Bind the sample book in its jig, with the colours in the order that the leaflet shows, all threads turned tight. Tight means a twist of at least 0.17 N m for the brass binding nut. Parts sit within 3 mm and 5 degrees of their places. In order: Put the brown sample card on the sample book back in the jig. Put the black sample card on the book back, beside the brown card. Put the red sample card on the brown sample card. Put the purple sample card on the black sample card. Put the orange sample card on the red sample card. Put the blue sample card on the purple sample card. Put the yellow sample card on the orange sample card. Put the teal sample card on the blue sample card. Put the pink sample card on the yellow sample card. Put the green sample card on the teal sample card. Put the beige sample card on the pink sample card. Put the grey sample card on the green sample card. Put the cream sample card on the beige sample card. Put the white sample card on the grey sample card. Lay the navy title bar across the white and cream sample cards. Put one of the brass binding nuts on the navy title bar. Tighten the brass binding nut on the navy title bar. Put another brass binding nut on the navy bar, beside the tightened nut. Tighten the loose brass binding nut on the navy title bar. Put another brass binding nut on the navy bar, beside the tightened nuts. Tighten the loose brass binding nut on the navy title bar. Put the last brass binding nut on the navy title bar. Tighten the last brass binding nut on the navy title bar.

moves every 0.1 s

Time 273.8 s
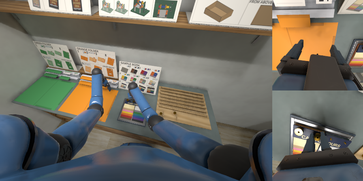C554 R495699358500600499597500526022e531638287 L425684387501600508591502458094e438634304

R500501500500503500500
R500501500501523500500
R500502500501544500500
R500502500500552500500
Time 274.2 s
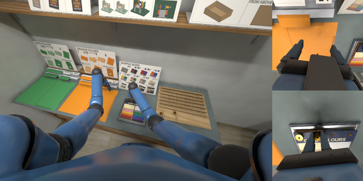C554 R495699358500600500598500481022e531638287 L425684387501600508591502458094e438634304

R500502500500554500500
R500502500500555500500
R500502500500554500500
R500502500500554500500
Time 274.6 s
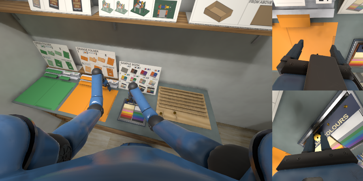C554 R495699358500600500552500414022e531638287 L425684387501600508591502458094e438634304

R500502500500554500500
R500502500500554499500
R500502500500555499500
R500502500500555500500
